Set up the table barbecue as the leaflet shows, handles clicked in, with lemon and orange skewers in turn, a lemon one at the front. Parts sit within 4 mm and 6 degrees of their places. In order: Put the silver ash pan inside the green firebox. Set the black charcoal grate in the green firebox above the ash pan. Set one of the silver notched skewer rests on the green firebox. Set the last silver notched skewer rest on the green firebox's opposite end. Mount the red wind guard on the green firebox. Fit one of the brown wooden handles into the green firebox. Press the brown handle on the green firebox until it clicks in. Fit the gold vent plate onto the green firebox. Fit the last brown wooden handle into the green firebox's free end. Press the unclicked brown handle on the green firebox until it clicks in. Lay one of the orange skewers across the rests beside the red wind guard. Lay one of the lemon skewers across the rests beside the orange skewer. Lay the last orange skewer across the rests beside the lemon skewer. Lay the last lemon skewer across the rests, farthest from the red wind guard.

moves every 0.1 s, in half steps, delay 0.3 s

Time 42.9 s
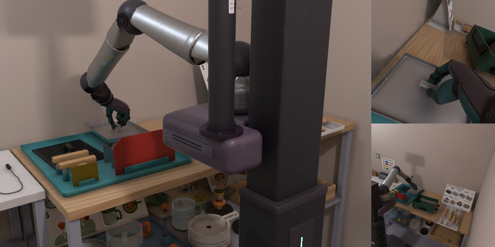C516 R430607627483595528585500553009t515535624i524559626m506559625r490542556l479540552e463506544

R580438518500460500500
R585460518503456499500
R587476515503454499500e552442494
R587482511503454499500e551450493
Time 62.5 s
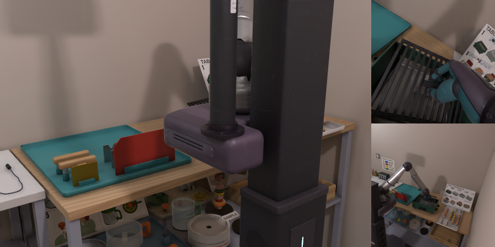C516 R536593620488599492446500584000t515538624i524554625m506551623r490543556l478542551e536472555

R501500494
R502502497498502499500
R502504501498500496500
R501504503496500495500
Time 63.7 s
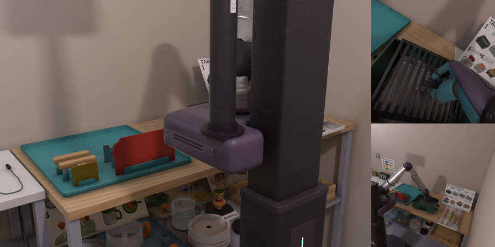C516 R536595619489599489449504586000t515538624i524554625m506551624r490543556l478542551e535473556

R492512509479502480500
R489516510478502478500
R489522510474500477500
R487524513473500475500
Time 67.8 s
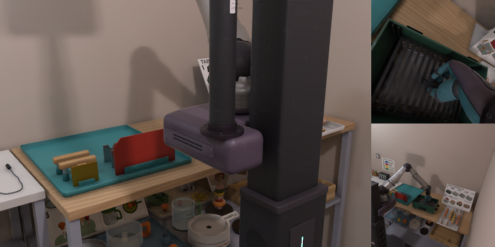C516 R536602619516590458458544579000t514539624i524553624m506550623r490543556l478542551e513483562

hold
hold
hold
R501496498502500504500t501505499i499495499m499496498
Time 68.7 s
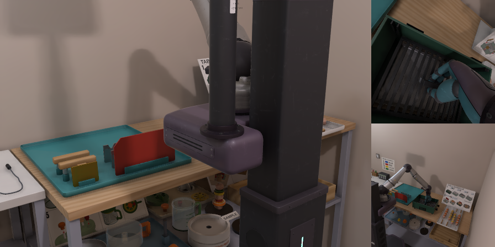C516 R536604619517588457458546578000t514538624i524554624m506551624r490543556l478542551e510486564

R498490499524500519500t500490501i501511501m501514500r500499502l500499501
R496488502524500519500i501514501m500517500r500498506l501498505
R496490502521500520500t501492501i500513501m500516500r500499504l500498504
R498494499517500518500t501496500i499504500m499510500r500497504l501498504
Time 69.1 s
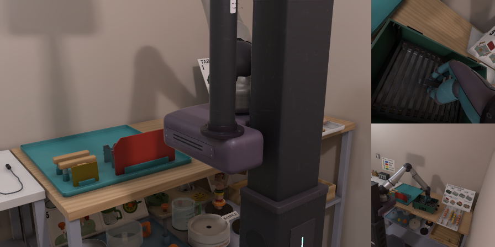C516 R536603619508595468454532583008t514535624i524559624m507557624r490543556l478542551e519481562

R499498497512500512500i499498500m499500501r500498504l501498503
Rm500496501l501499503
Rm500495500
Rm500497500r500500502l500500501
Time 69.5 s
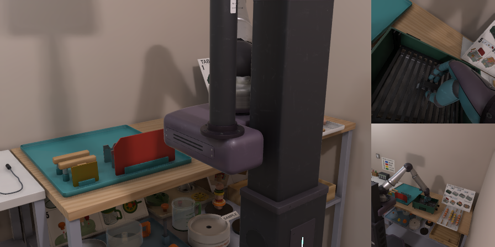C516 R535602620499598478452519586030t515527624i524570625m506573624r490540562l479539556e527478560

Rr500501501l500500501
R501496498r500501501
R501486498l500501501
R501468498
R499436497
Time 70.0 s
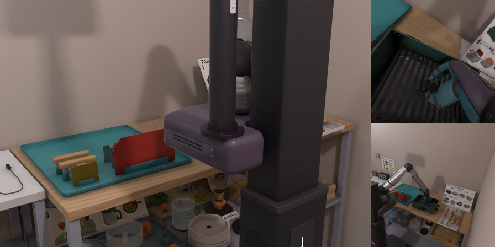C516 R535602620498598480452517586026t515527624i523567625m506568625r490540565l479538559e529477560

R491412495t500503500i500497500m500497500
R462412482499500506500i500499500m500498500
R431430468497498512500i500497500m500498500
R404458454496498519500t500505499m500497499
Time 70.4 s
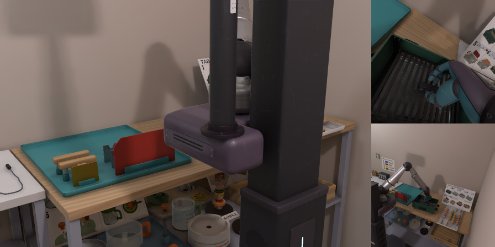C516 R535595620498598480452516586026t515527624i523567625m506567625r490540566l479539559e528475557

R393480449496496521500t500499500i500501500m500499500e480474467
R387496448496498521500t500505499i500498499m500497499r500500499l500500499
R385502447495496520500t500498501i500499500m500501501r500500501l501500500
R385504447495498520500
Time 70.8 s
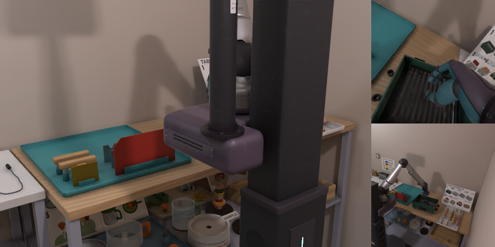C516 R523584615491597479450514586018t515531624i523564625m506564625r490540566l479539559e524466548

R386506445496498521500i500501501r500500501l500500501
R386508445496498521500
R387508448496498521500
R387510448496498521500
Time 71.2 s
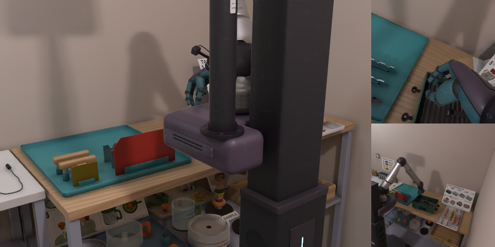C516 R499584604478594476447509584019t515530624i523564625m506564626r490540566l479539560e521463544

R387512448496498521500e478510510
R387514448495498520500
R387518448495498520500
R388522449496498521500
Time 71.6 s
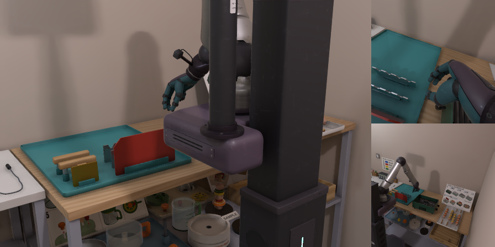C516 R481586597467591474445505584020t515530624i523565626m506564626r490540566l479539560e520463544

R393528449496498521500
R408548456497498517500
R429566466497500512500
R459566480499500509500
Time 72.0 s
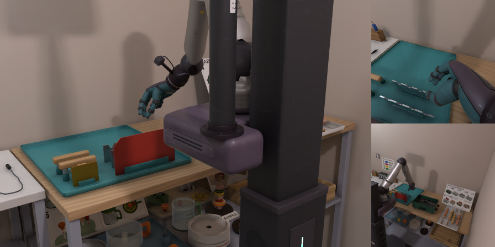C516 R460589588457585471444500583020t515529624i523565626m506564626r490540566l479539560e515466547

R482550491
R497528498
hold
hold
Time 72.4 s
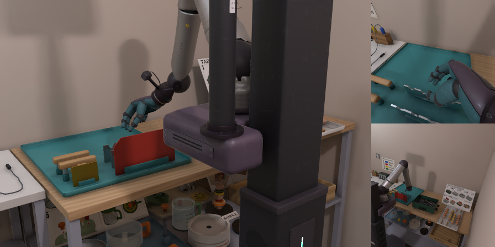C516 R448600582451582469443497582020t515529624i523565626m506564626r490540566l479539560e507475555

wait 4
R503500499
hold
hold
R504508498498500499500
R504518498
R504536498499500497500
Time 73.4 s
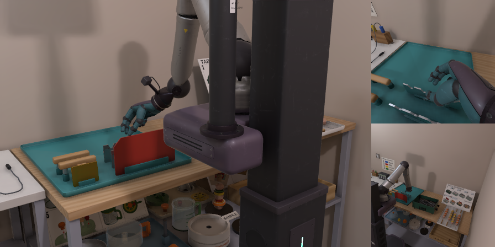C516 R448602582451581469443497582020t515529624i523565626m506564626r490540566l479539560e506479557

R504544498
R504544498
R504534498
R503520499
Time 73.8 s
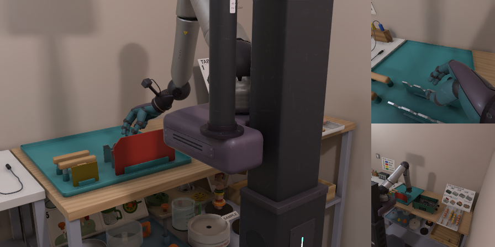C516 R448605582451582469443498582020t515529624i523565626m506564626r490540566l479539560e505481559

R501508498
hold
Rt500506500i500494500m500494500
hold
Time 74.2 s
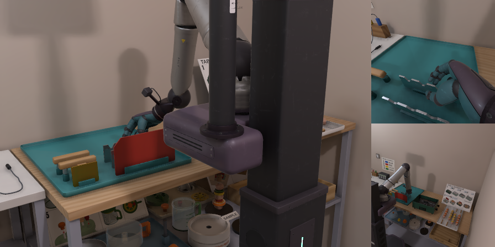C516 R448612582452582469443498582020t515529624i523565626m506564626r490540566l479539560e503487562

Rt500506500i500494500m500494500
Rt500505500i500494500m500494500
Rt500505500i500494500m500494500
Rt500505500i500493500m500494500
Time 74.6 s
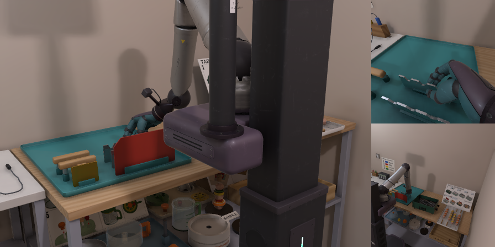C516 R448612582452582469443498582010t515534625i524560626m506559626r490540566l479539560e502487562

Rt500502499i500496499m500498499
Rt500506498i499497498m500497498r500500499l500500499
Rt501511496i498495497m500495497r500500497l501500497
Rt501514495i499497498
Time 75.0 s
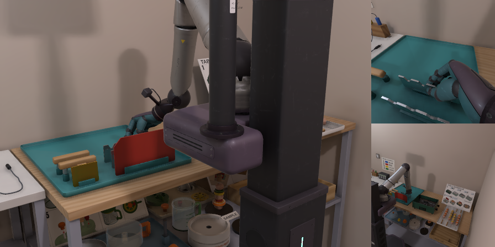C516 R448612582452582469443498582001t515538625i524554627m506554627r490540566l479539560e502487562

Rt501512496i500499498m500497498r500500497l501500497
Rt501511496r500500497l501500497
Ri499497497
R501484498t501509497i499495498m499496498r500500497l500500498
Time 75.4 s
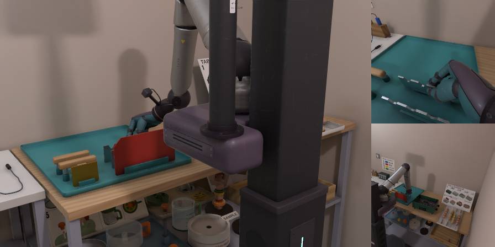C516 R448612582452582469443498582000t515538624i524553626m507553625r490540563l479539557e502487562

R503466499
R504430498t501509497m499495498r500500497l500500498
R512402500500502500500t501511497l500501498
R536388510500512500500t502512496i498494498m500494498r499501498
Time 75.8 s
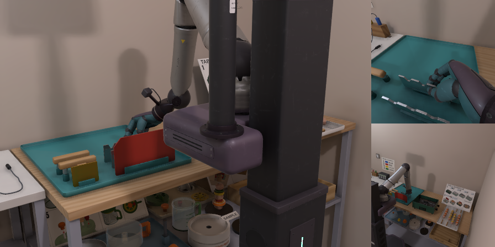C516 R448611582452582469443498582000t515539624i524554625m507554625r491540560l479539554e502486562

R563394524498522499500t502513495m500494497l500501499
R589412538497534501500l500501499e562430440
R602426548497540501500r500501499e561444446
R612438551497544501500t502512496l500501499e553454450
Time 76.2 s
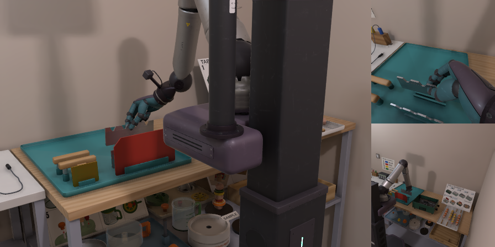C516 R451595583451582471447498585000t515539624i524553626m507554626r490540557l479540552e507474553

R613444552500544500500e545460452
R615452553500546500500r500502499e539468458
R617458554498546499500
R617464557497546501500
